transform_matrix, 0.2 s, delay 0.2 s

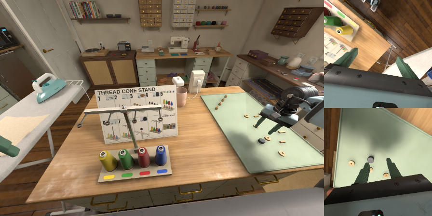R 437 -564 112, -1 3 -100, 80 60 1, 48. L 280 396 311, 0 -1 -100, -43 90 -1, 110. Base. Camera 148 -8 564, 74 -7 -67, -10 -100 0
right matrix: -0.604 0.797 -0.010 0.437 0.797 0.604 0.028 -0.564 0.028 0.009 -1.000 0.112; gripper: 0.048
left matrix: -0.903 -0.429 0.000 0.280 -0.429 0.903 -0.005 0.396 0.002 -0.005 -1.000 0.311; gripper: 0.110
base: 0.000 0.000 0.000

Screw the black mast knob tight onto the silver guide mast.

right matrix: -0.713 0.701 -0.022 0.417 0.701 0.713 -0.003 -0.594 0.014 -0.018 -1.000 0.062
left matrix: -0.903 -0.429 0.000 0.281 -0.429 0.903 -0.005 0.396 0.002 -0.004 -1.000 0.311
